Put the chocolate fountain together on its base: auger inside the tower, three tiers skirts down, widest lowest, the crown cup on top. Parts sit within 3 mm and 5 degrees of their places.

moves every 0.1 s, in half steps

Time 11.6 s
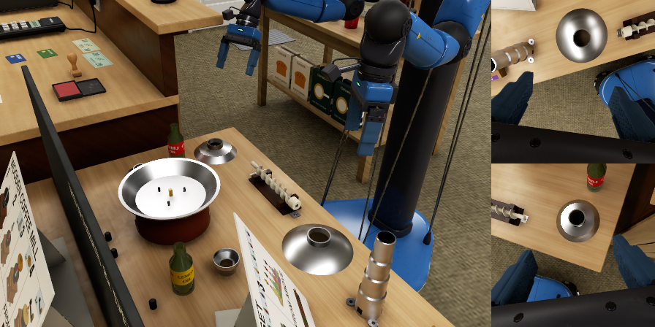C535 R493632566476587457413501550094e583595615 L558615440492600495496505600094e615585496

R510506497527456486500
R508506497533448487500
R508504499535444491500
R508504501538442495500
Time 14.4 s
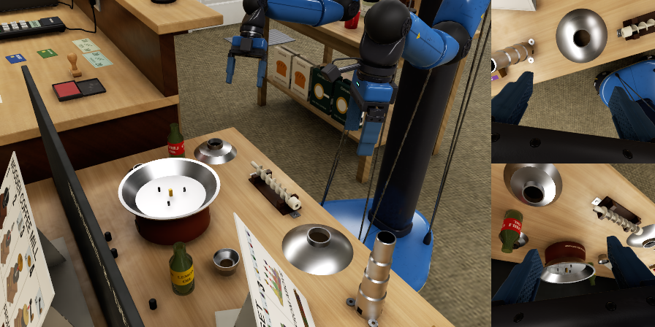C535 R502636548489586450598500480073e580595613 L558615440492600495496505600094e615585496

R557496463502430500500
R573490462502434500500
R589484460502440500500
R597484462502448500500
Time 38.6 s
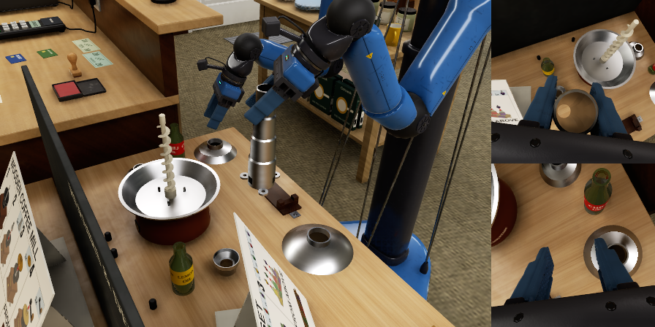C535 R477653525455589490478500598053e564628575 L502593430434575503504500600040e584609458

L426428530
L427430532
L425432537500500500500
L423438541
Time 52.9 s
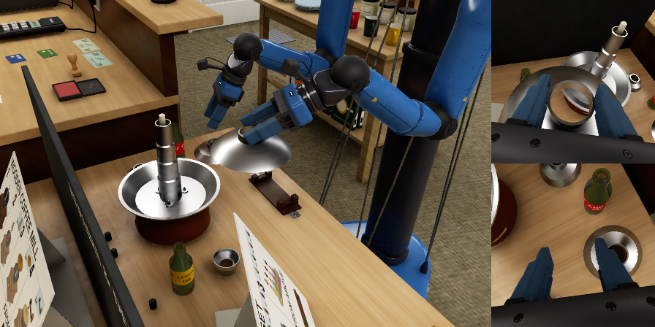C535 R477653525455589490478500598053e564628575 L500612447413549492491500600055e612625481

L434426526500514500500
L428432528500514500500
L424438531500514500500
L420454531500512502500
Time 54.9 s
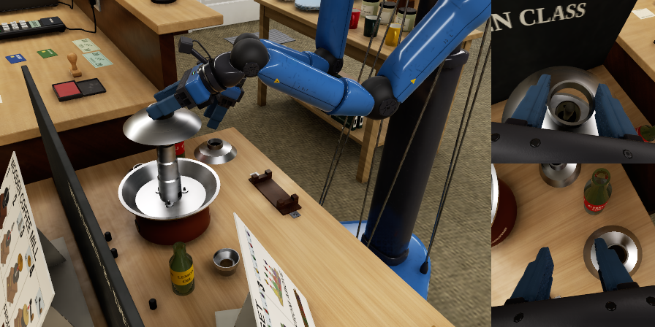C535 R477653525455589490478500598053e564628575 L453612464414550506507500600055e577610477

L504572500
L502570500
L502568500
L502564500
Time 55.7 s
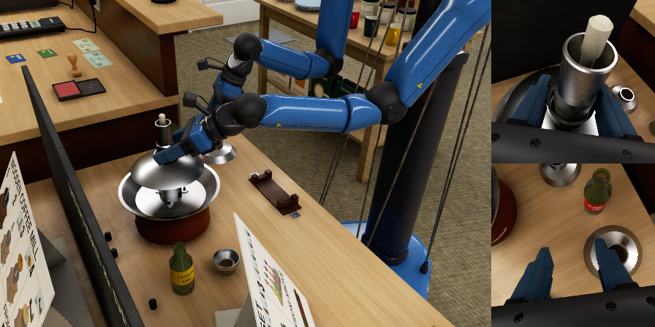C535 R477653525455589490478500598053e564628575 L453640464414550506507500600055e582613478

L502544500
L502540500
L502532500
L502520500
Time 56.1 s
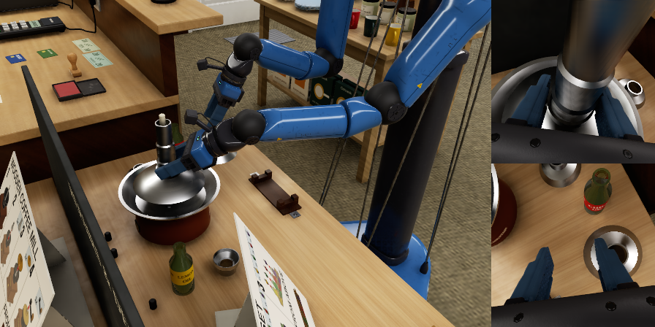C535 R477653525455589490478500598053e564628575 L453649464414550506507500600055e582613478

L502508500
hold
hold
L500500502500500500525
hold
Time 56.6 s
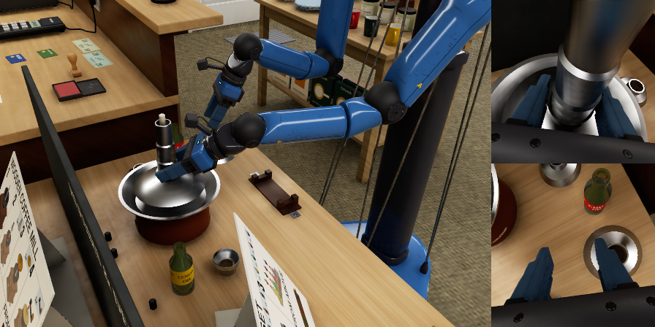C535 R477653525455589490478500598053e564628575 L453651464414550506507500600055e581613478

L502498500
hold
hold
hold
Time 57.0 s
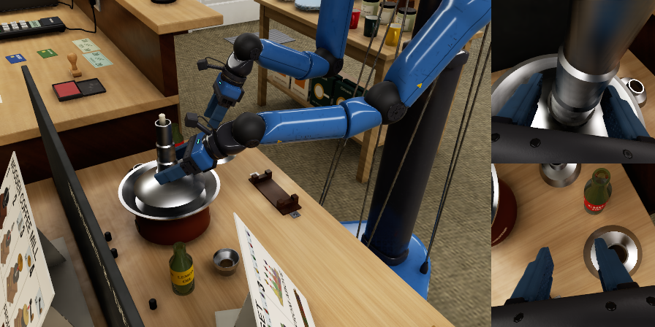C535 R477653525455589490478500598053e564627575 L453650464414550506507500600080e582613478

hold
hold
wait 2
R503506510499506506500 L520488500
R506514520497512512500 L542476498
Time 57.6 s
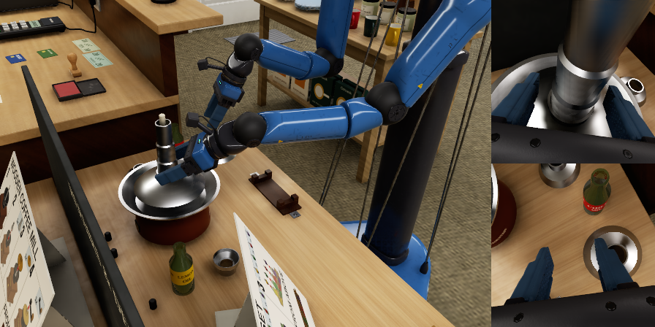C535 R477654526454588490480500598053e566628576 L455650464414550506507500600080e583614478

R508518527498516520500 L560466495500500500500
R509518533496520526523 L572462492500500496500
R511522537496522528500 L581472481499498484500
R512524543499522530500 L584484469500496472500
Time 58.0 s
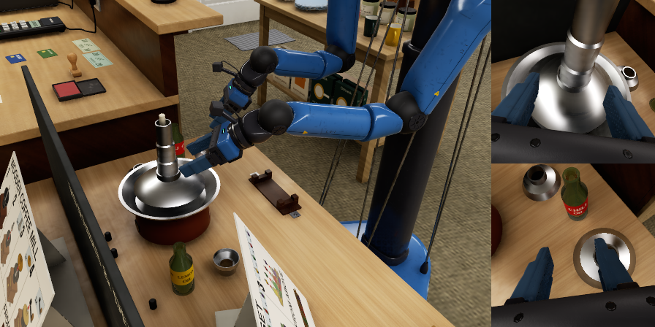C535 R479658533438578497495500600053e576627585 L471643461417555505507500600080e596621480

R512528547499520530500 L584500451499492468500
R512528547500518528500 L581514437499490468500
R512524541502514522500 L576524427501488470500
R509518531501510514500 L572532422502486472500
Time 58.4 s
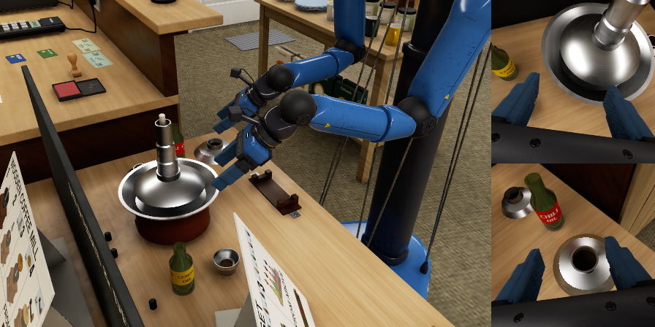C535 R482664543423564506508500600076e585624594 L488645448431573500499500600080e600622477

R504510518501506506500 L566534422502486474500
L558532429500486476500
R500500500 L545526444501488484500
L533518461501490490500
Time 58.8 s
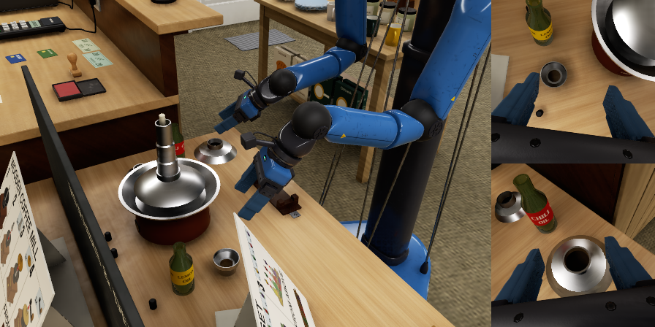C535 R482666545422562508511500599076e586623595 L501652433444583494489500599080e602622474

L519508482
hold
hold
hold
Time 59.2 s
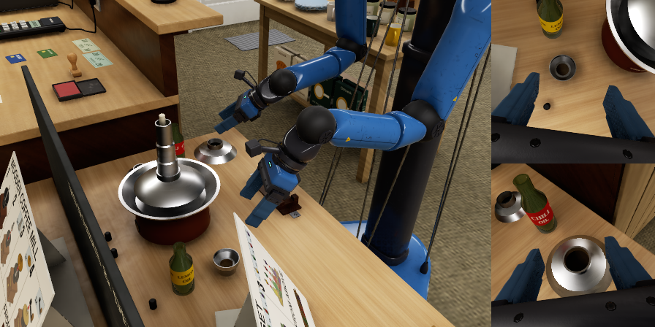C535 R482666545422562508511500599076e586624595 L504653430446584493487500599080e602622474

R492516501
R486532499
R484540499
R484540501
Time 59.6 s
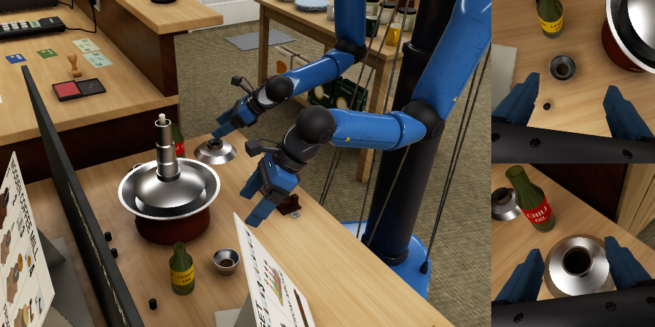C535 R480671545422562508511500599076e585624593 L503653430446584493487500599080e602622474

R484538501
R484536501
R486532501
R490528501
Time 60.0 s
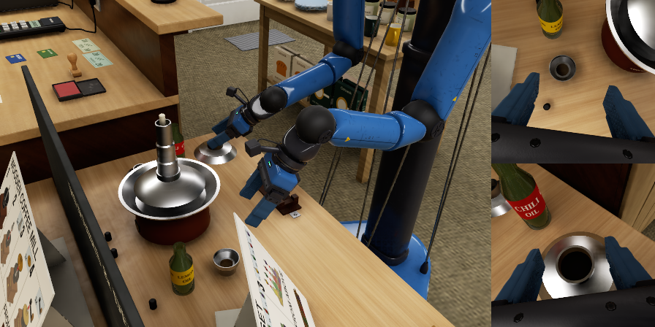C535 R476680546422562508511500599076e582625590 L503653430446584493487500599080e602622474

R494516501
hold
hold
R502500500500500500460
R502500500500500500460
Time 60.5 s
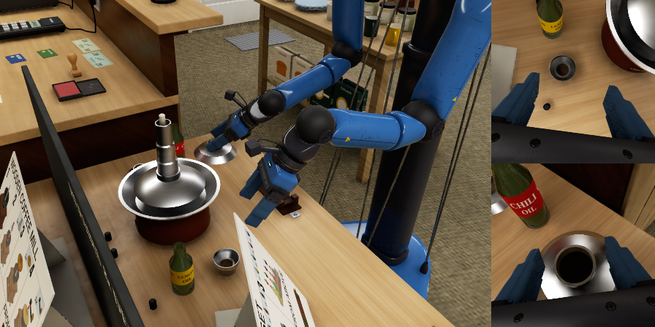C535 R475682546422562508511500599076e582625589 L503653430446584493487500599080e602622474

R500500500500500500460
hold
R500498500500500500460
R500498502500500500460
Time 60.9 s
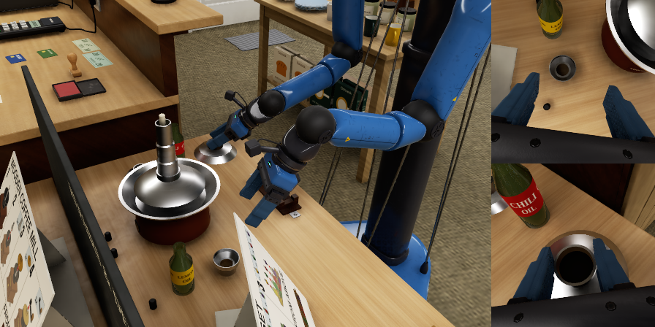C535 R475682546422562508511500599049e582625589 L503653430446584493487500599080e602622474

R500498500500500502490
R500498500500500502490
R502498500500500500490
hold
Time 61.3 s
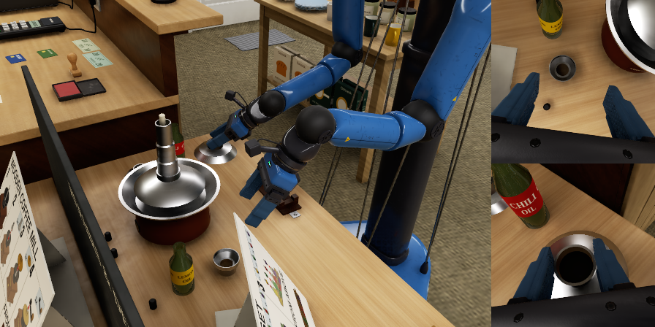C535 R475682546422561508511500599049e582625589 L503653430446584493487500599080e602622474

hold
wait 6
R502476498
R504450496
R510428481
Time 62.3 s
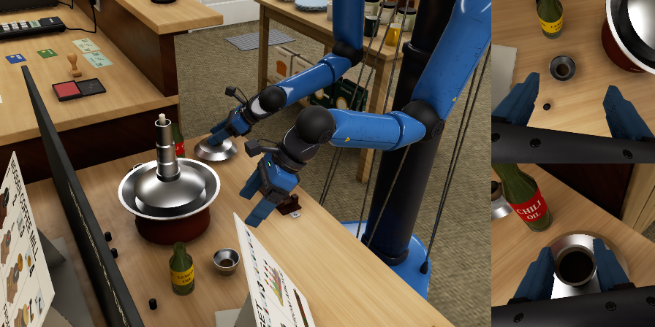C535 R476677545422562508511500599049e583625590 L503653430446584493487500599080e602622474

R517414466500498500500
R520410452500496500500
R519410442500496500500
R515408437500494502500
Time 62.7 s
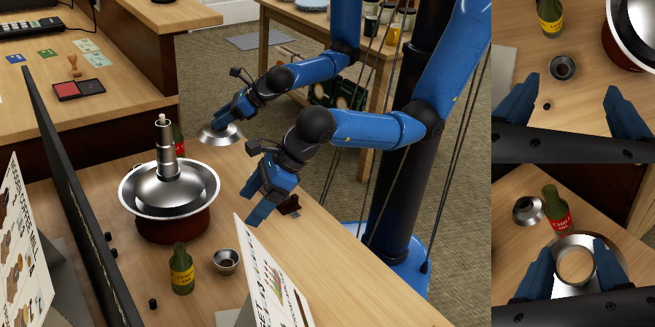C535 R480657535422562507508500600049e579626591 L503653430446584493487500599080e602622474

R510410435500494502500
R504410431500492500500
R498408432500492500500
R492408432500490500500
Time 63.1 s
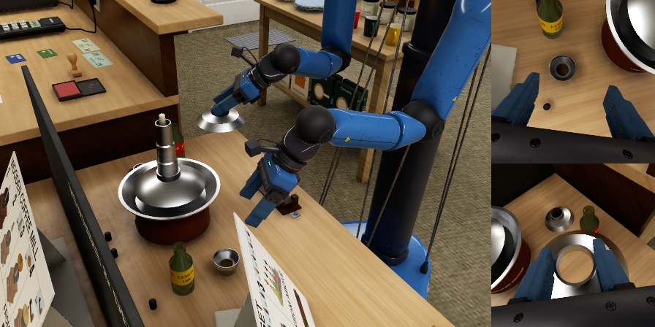C535 R481638521421562502503500600049e570627582 L503653430446584493487500599080e602622474

R486410433500488500500
R480410433498486500500
R478412434498484500500
R472414434500482502500
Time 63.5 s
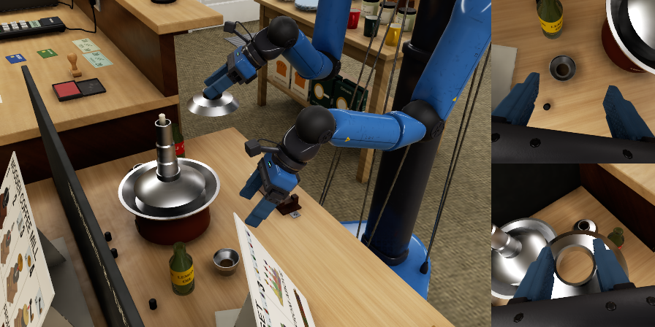C535 R477618506422562494492500600049e559627565 L503653430446584493487500599080e602622474

R466416433500480502500
R462422429500478500500
R459428425500476500500
R455442422498472500500
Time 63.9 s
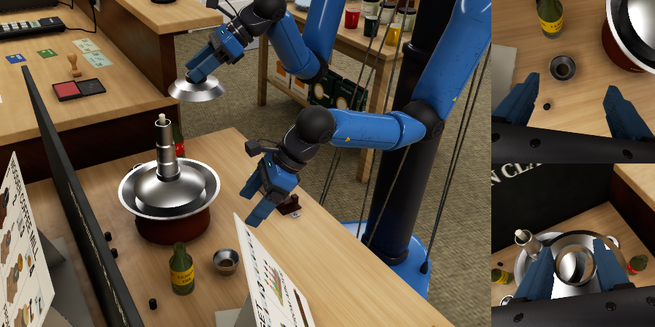C535 R468601490424562481476499597049e546620548 L503653430446584493487500599080e602622474

R455460416498470500500
R461488415500472502500
R467512419500472502500
R478524436498480500500
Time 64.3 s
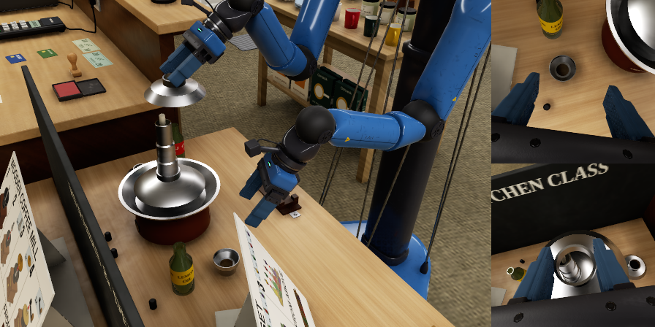C535 R459598471429562465455499589049e537614539 L503653430446584493487500599080e602622474

R488524457498488500500
R496514478 L502498500
hold
hold
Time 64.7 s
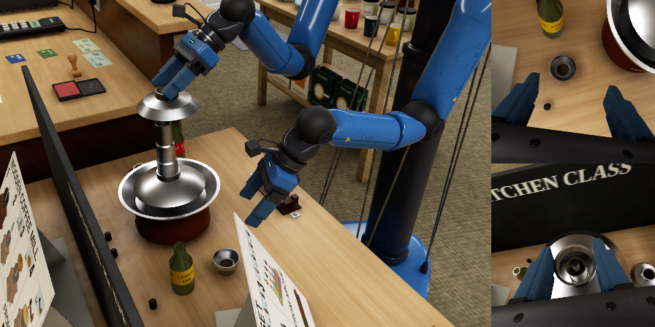C535 R457601465431561461450500587049e536613538 L503653430446584493487500599080e602622473

R502500502
hold
hold
R500500500
hold
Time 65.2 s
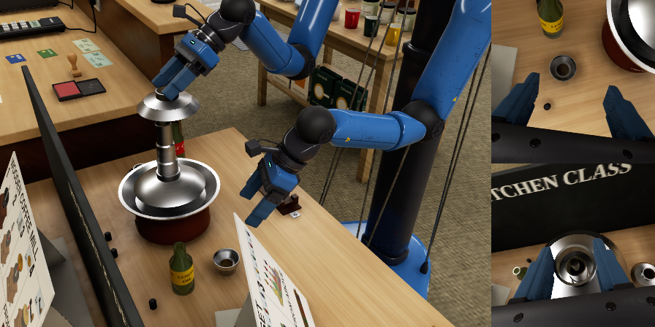C535 R457601465431561461450500587049e537613538 L503653430446584493487500599080e602622473

hold
hold
R491514491
R482534479
R485550483 L500500500
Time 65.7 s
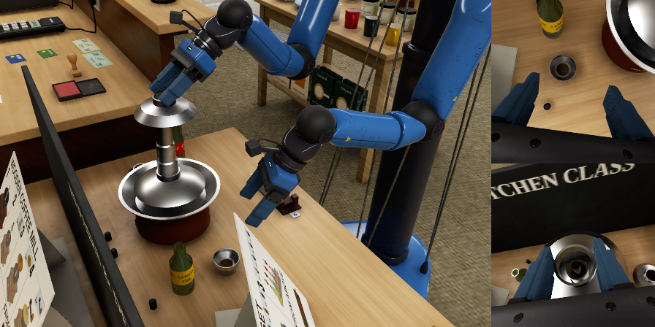C535 R455605463431562461451500587049e536613538 L504653430446584493487500599080e602622473

R493560493
R500566498
R502564502
R502556502
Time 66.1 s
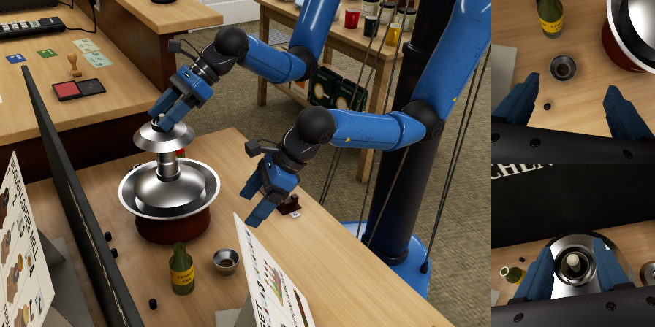C535 R454620462431561461451500587049e539616542 L503653430446584493487500599080e602622473

R502550502
R502546500
R502546500
R500544500
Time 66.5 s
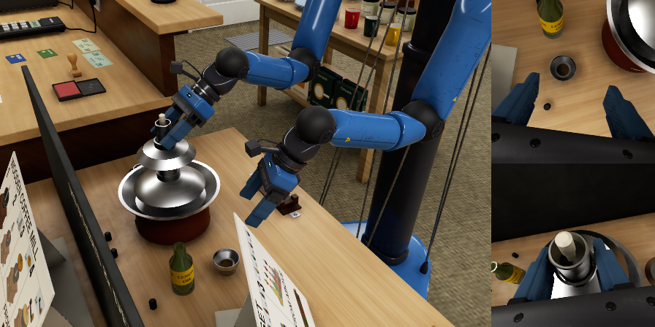C535 R454631462431561461451500587049e542618545 L503653430446584493487500599080e602622473

R500540502
R502532502
R502522502
R502510500
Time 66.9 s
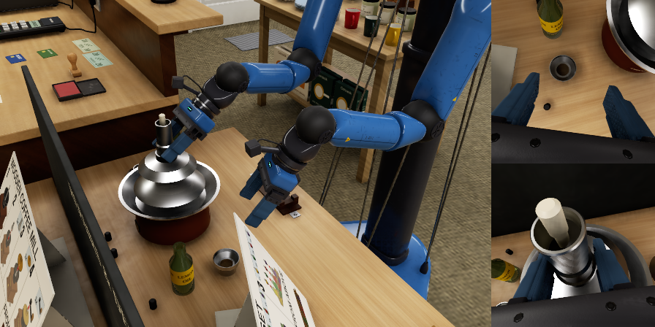C535 R454639462431561461450500587049e543619546 L503653430446584493487500599080e602622473

hold
hold
R500500502500500500525
hold
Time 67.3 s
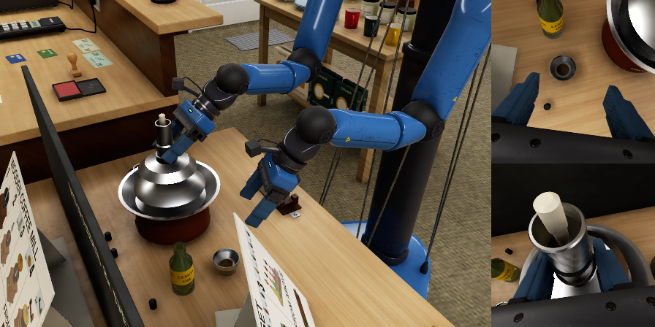C535 R454639462431561461450500587051e543619546 L503653430446584493487500599080e602622473

hold
hold
hold
hold
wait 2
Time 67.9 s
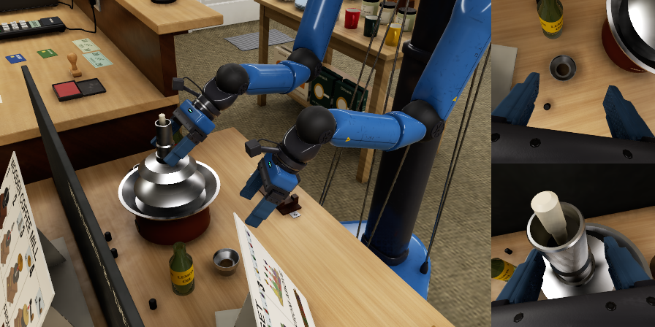C535 R454639462431561461451500587074e543619547 L503653430446584493487500599080e602622473

R517486509
R532470517
R542462524
R545462530502500498500
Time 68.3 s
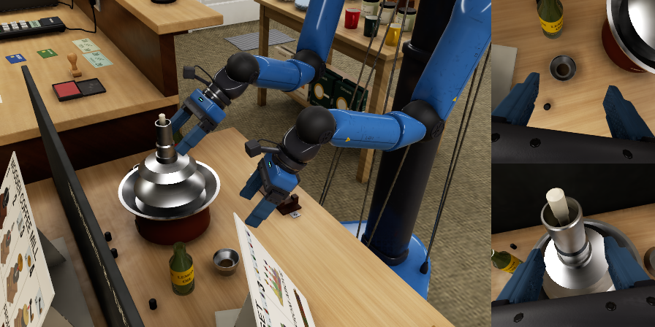C535 R461633466431561461450500587074e546621550 L503653430446584493487500599080e602622473

R537472537505502492500
R526484546507504487500
R511500563510506481500
R499512580514510475497
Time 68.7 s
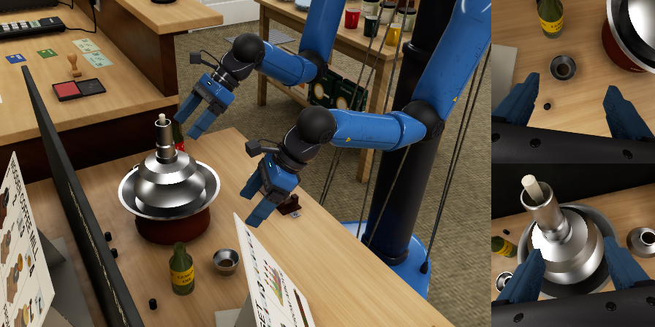C535 R466630478438571467454500589074e548623553 L504653430446584493487500599080e602622473

R479522588514516473500
R464532589512518475500
R447542579510518479500
R435548566509516483500
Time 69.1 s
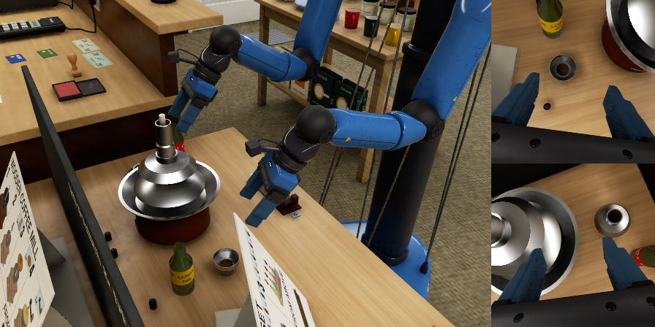C535 R457638496448583481465500594071e543622556 L504653430446584493487500599080e602622473

R428550554505514486500
R425552543503512488500
R425558537503508492500
R429562532503506494500
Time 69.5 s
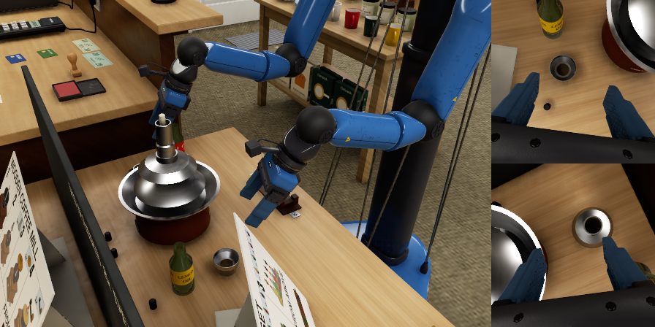C535 R440651506455588487473500596071e534619555 L503653430446584493487500599080e602622473

R434564530503506494500
R442562525502504496500
R456552520500502498500
R471536515500502500500
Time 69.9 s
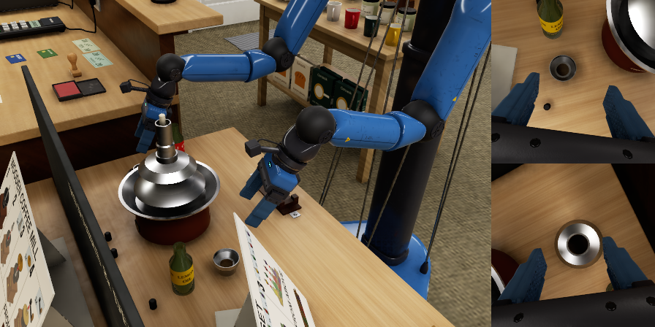C535 R429664511458590489476500597071e525614555 L503653430446584493487500599080e602622473

R487518507
hold
hold
hold
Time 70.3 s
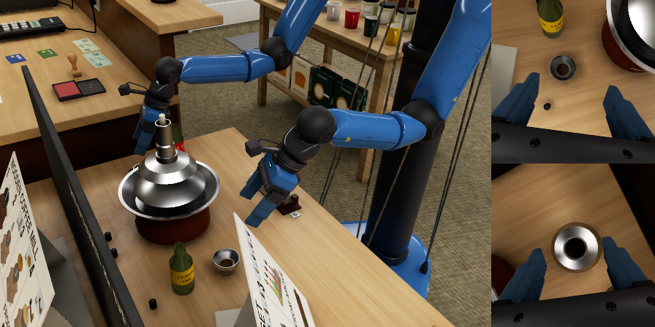C535 R428665512457590489476500597071e524614555 L504653430446584493487500599080e602622473

hold
R496520498
R492540497
R492546497
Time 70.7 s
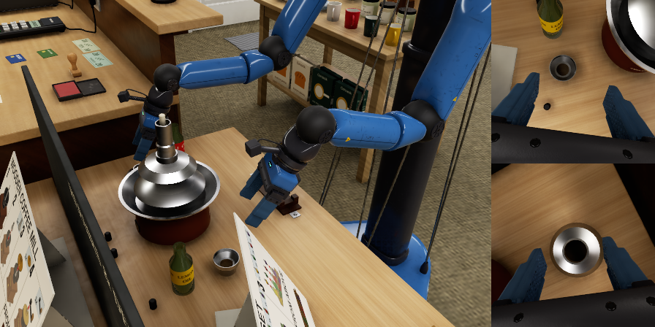C535 R427671511457590489476500597071e523613554 L503653430446584493487500599080e602622473

R492546497
R492544497
R492540497500502500500
R494538499
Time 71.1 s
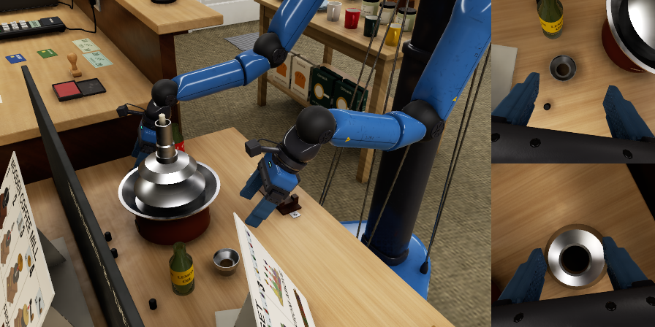C535 R425681510457590490477500597071e519611552 L503653430446584493487500599080e602622473

R494532499500500500500
R496518500
hold
R502498500
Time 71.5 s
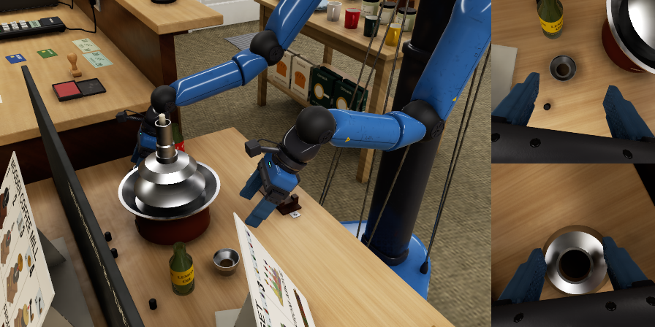C535 R424684510457590490477500597071e517609551 L503653430446584493487500599080e602622473

R502498500500500500460
R502498500500500500460
R500500500500500500460
R500500500500500500460
